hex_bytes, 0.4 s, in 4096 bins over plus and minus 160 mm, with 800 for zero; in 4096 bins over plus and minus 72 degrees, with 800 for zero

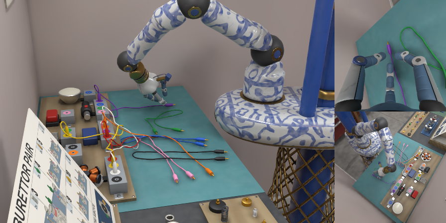R -18 606 1496, 47 74 48, -50 67 -54, 24, tips 0 -20 146, 18 10 147, -17 10 147. Base. Camera 1476, 0 41 91, 100 -1 0

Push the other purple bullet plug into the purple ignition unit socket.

7EC81B865800800800D4C800800800800800800800800800800800800
